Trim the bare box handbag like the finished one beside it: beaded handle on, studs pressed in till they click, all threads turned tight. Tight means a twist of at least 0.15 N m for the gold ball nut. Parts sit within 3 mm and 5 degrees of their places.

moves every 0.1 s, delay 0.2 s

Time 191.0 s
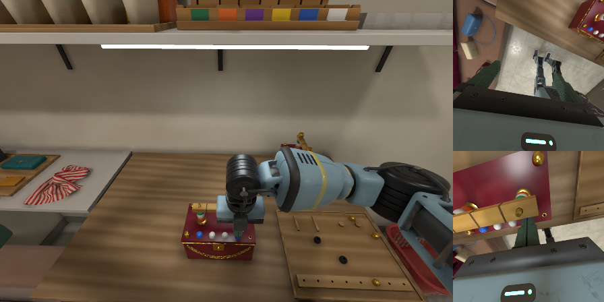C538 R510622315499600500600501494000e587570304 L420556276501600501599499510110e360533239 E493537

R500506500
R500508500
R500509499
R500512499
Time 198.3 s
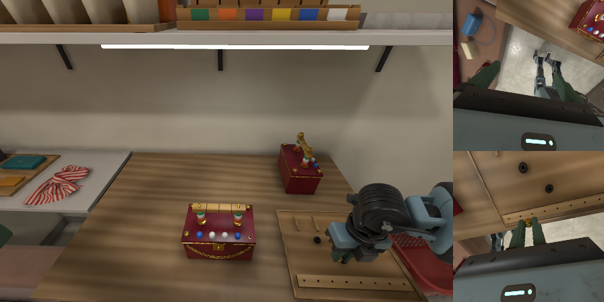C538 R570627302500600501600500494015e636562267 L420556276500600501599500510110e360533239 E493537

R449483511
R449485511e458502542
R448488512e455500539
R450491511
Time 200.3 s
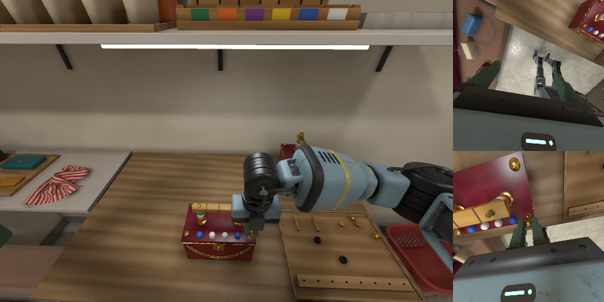C538 R519620314500600501600500494015e596569301 L420556276501600501599499510110e360533239 E493537

R500508500
R500507500
R500506500
R500505500
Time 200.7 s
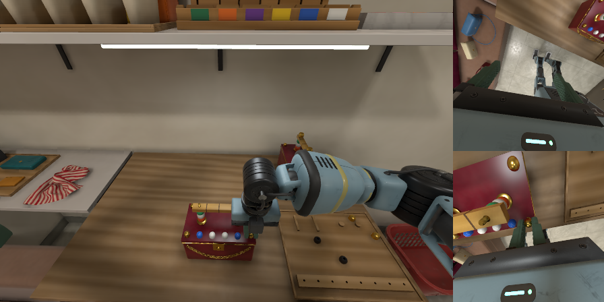C538 R519624314500600500600500494015e596570301 L420556276501600501599499510110e360533239 E493537

R500504500
hold
R500501500
hold
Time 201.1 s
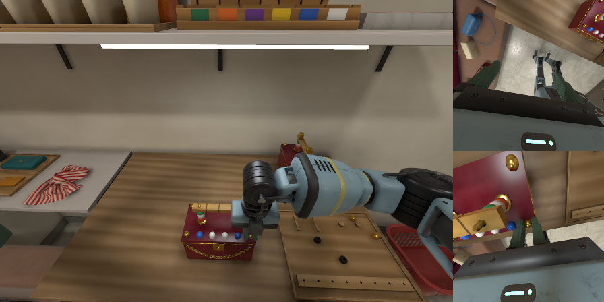C538 R519625314500600500600500494015e596571301 L420556276501600501599499510110e360533239 E493537

hold
R500500500500500500510
R500500500500500500509
hold
hold
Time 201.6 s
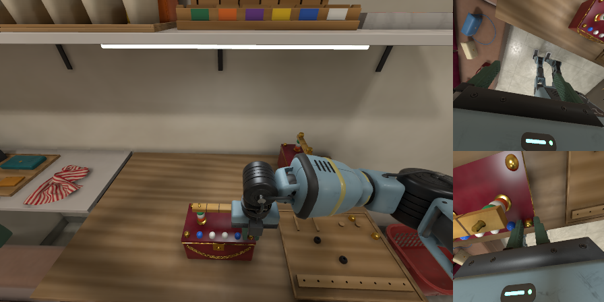C538 R519626314500600500600500494024e596571301 L420556276501600501599499510110e360533239 E493537

R500499500
R500495500
R500491501
R500491501
R500493500
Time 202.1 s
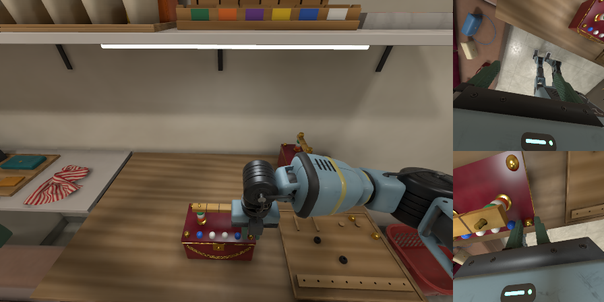C538 R519624314500600500600501494024e596570301 L420556276501600501599499510110e360533239 E493537

R500496500
hold
hold
R500500500500500500476
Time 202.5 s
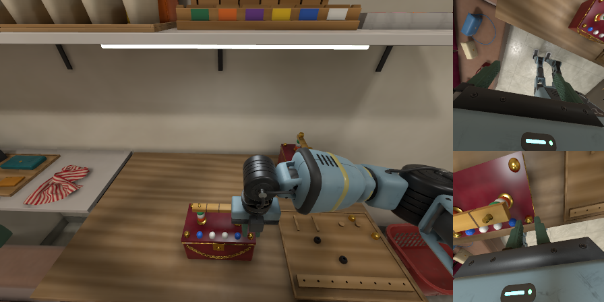C538 R519622314500600501600500494024e596569301 L420556276501600501599499510110e360533239 E493537

hold
hold
hold
R500501500
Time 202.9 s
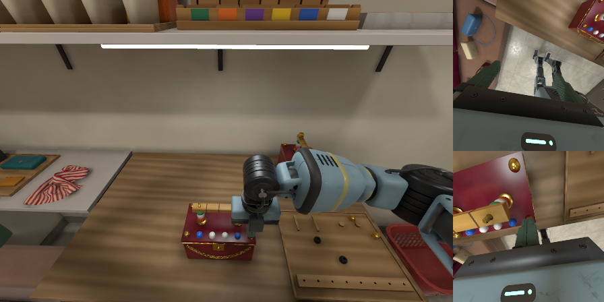C538 R519621314500600501600500494000e596569301 L420556276501600501599499510110e360533239 E493537

R500504500
R500506500
R500507500
R500509500
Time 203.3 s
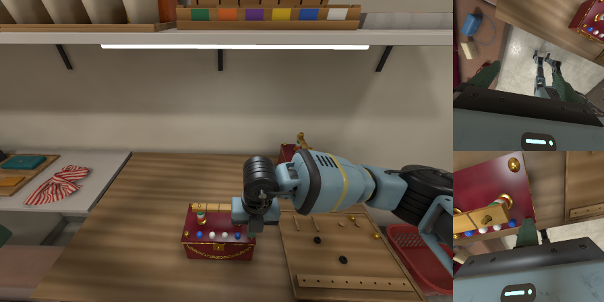C537 R519622314500600501600501494000e596570301 L420556276501600501599499510110e360533239 E493537

R501512500
R501513500
R501513500
R501512500
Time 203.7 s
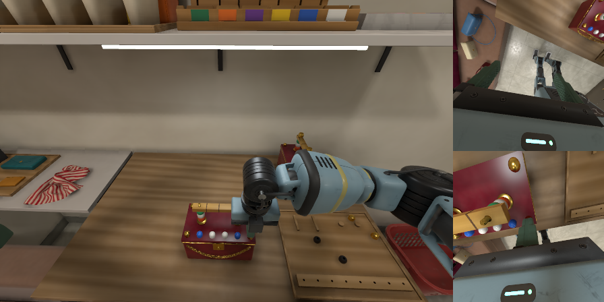C537 R519623315499600501600501494000e596570302 L420556276501600501599499510110e360533239 E493537

R501509500
R501505500
R501501500
R500497500
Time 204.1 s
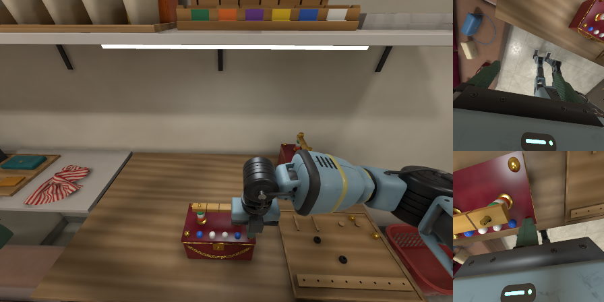C537 R519623314499600501600501494000e596570301 L420556276501600500599499510110e361533239 E493537

R500496500
hold
hold
hold
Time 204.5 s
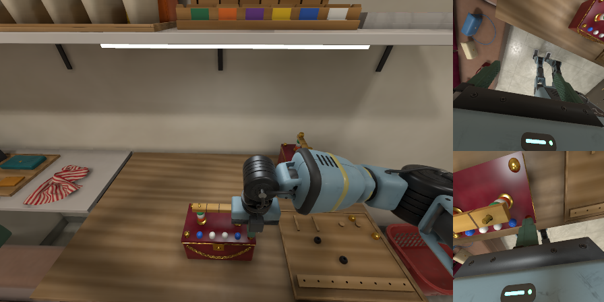C537 R519622314500600501600500494000e596570301 L420556276501600501599499510110e360533239 E493537

R501489501500503500530
R503477501500507500500
R506472502500512500500
R510473503499516500500
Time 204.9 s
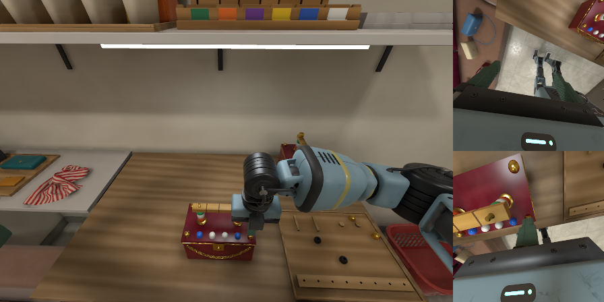C538 R519617314500600501599501489000e596567301 L420556276501600501599499510110e360533239 E493537

R515476505499518500500
R519479507500518500500
R523484508500517499500
R525489508500517500500
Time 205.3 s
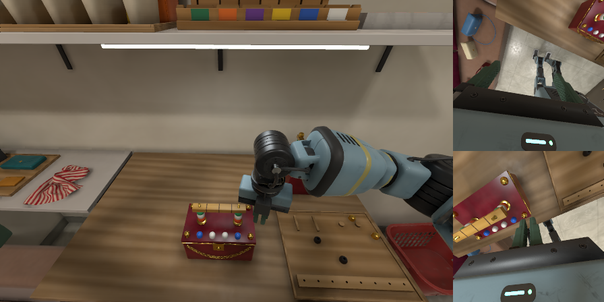C538 R526606316499600500593501463022e601562300 L420556276501600501599499510110e361533239 E493537

R527494509500518500500e522493488
R529497509500518500500e522494487
R529499509500517500500e521496487
R529501509500517499500
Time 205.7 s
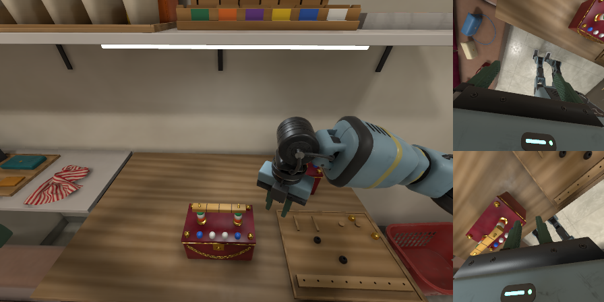C537 R538602320499600501580501440030e611560295 L420556276501600501599499510110e360533239 E493537

R528500509500518499500
R528500509500518500500
R529500509500517500500
R529500509500517500500
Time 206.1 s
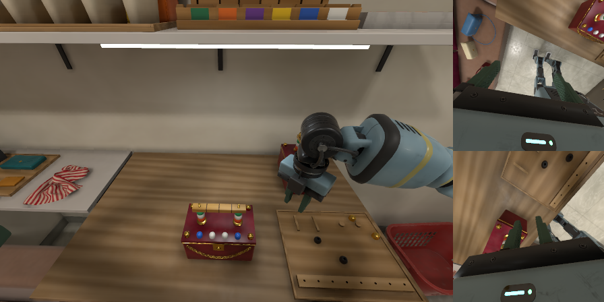C538 R551602323500600500561501420030e619559288 L420556276501600501599499510110e361533239 E493537

R529501509500518500500
R528501509500518500500
R528502510500517499500
R528504509500517499500
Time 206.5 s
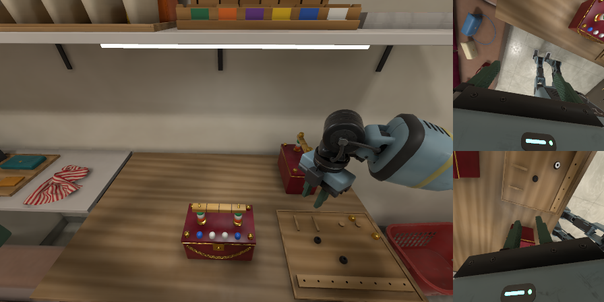C538 R564602327499600500537501407030e626558281 L420556276501600501599499510110e360533239 E493537

R528506509500518500500
R528508509500518500500
R528510508500517500500
R526511508500517500500
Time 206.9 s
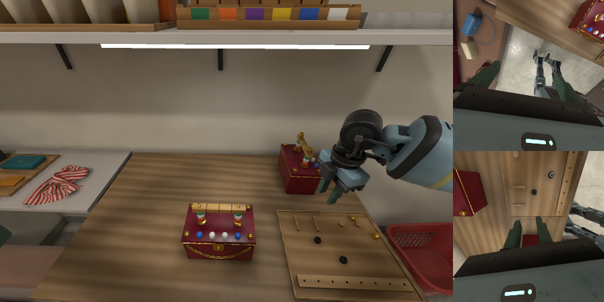C538 R576605331500600500510500401030e631558276 L420556276501600501599499510110e360533239 E493537

R525513508500517499500
R525516508500517499500
R524518507501518500500
R523518507501518500500
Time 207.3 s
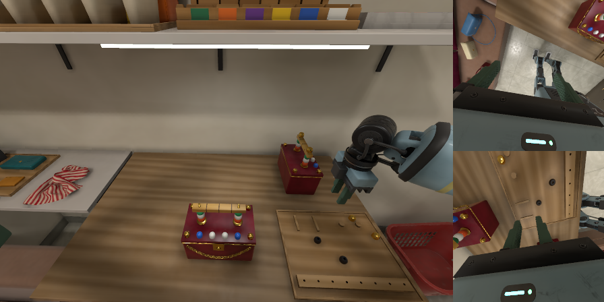C538 R588610334500600500484500401030e634559272 L420556276501600501599499510110e361533239 E493537

R522519507500517500500
R521520506500517500500e502501496
R521520506500518500500
R521520507500518500500
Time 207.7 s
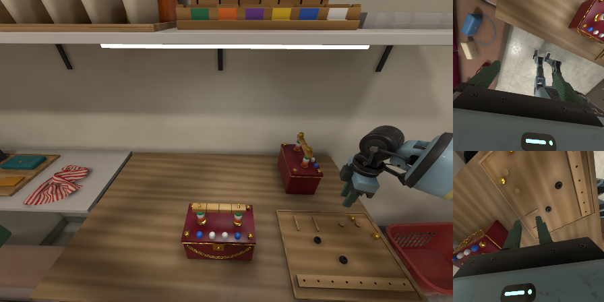C538 R598619337499600500458500409030e635561269 L420556276501600501599499510110e360533239 E493537

R521521506500517499500
R521520506501517499500
R521520506501517500500
R522520507500517500500
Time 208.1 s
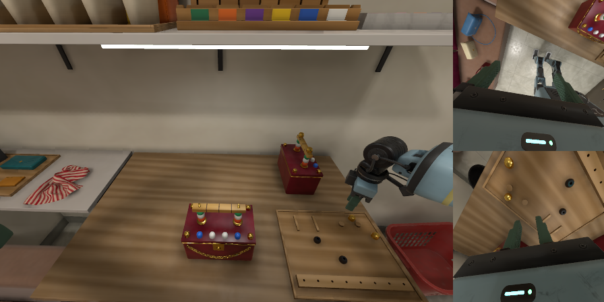C538 R607628340500600500435500424030e635563268 L420556276501600501599499510110e360533239 E493537

R521521507500518500500
R519521506500517500500
R517520505500513499500
R515519504500508499500
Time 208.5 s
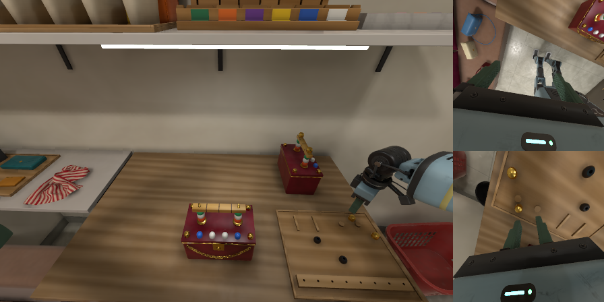C538 R616638343499600500417499445030e634566269 L420556276501600501599499510110e360533239 E493537

R509515503500504500500
R504510501
R501506500
R500502500
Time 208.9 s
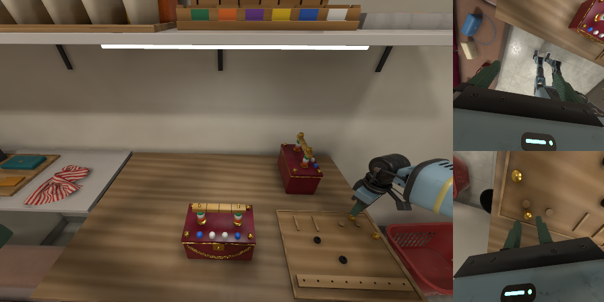C538 R620645344499600500413499452030e633569270 L420556276501600501599499510110e360533239 E493537

hold
hold
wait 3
R500508500
R501516500
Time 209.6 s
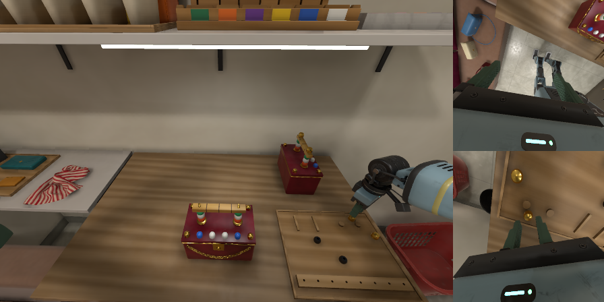C538 R620645344499600500413500451030e632569270 L420556276501600501599499510110e360533239 E493537

R501519500
R500517501
R500513500
R500509500
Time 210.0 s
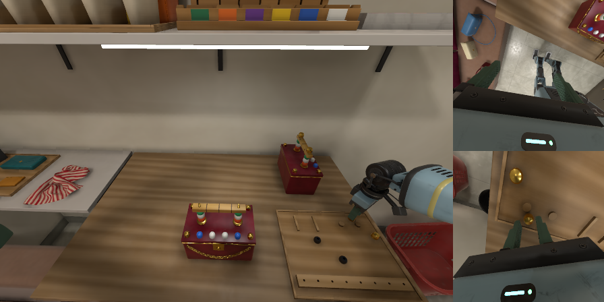C538 R621652344499600500413499452030e631572272 L420556276501600501599499510110e360533239 E493537

hold
hold
hold
R500500500501500500470
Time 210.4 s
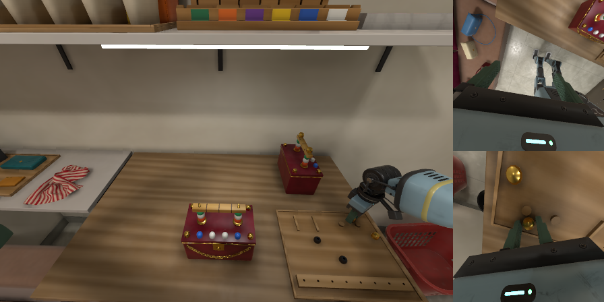C538 R621655344499600500413499451030e630573272 L420556276501600501599499510110e360533239 E493537

hold
hold
hold
R500493500
